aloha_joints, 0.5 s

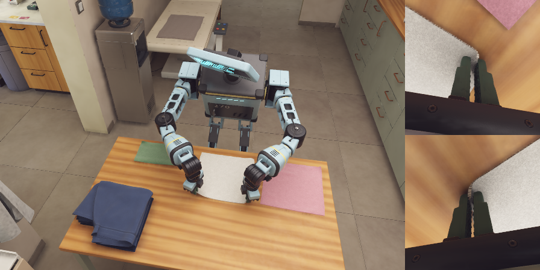R joints 115 14 -83 57 -94 92 -28, 635 -112 815, -8 4 -100, -93 34 9, 5. L joints 118 19 -90 59 -89 89 -30, 639 150 817, -7 -3 -100, 94 34 -8, 7. Torso joints 331. Base. Camera 1484 76 2033, -71 -13 -69, -17 99 0
[2.062, 0.328, -1.564, 1.027, -1.551, 1.560, -0.527, 0.07, 2.004, 0.245, -1.448, 0.987, -1.641, 1.611, -0.482, 0.05, 0.331, 0.000, 0.000, 0.000]

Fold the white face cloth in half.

[2.086, 0.356, -1.563, 1.099, -1.552, 1.582, -0.507, 0.07, 2.024, 0.272, -1.445, 1.065, -1.638, 1.632, -0.456, 0.06, 0.331, 0.000, 0.000, 0.000]
